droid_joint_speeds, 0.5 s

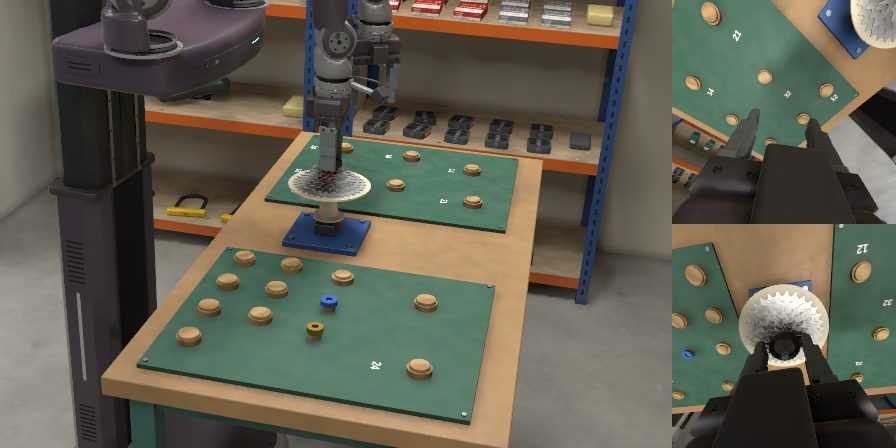R joints -30 32 35 103 0 10 -158, 342 -23 150, 0 0 -100, -14 99 0, 50. L joints 6 15 41 112 0 11 -62, 345 217 197, 1 0 -100, -83 -56 -1, 67. Torso joints 911. Base. Camera 863 -1600 793, -28 86 -42, 95 32 4

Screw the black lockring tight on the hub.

[0.00, 0.01, 0.00, -0.01, 0.00, 0.01, -0.12, 0.64, 0.00, 0.00, 0.00, 0.00, 0.00, 0.00, 0.00, 0.29, 0.000, 0.000, 0.000, 0.000]
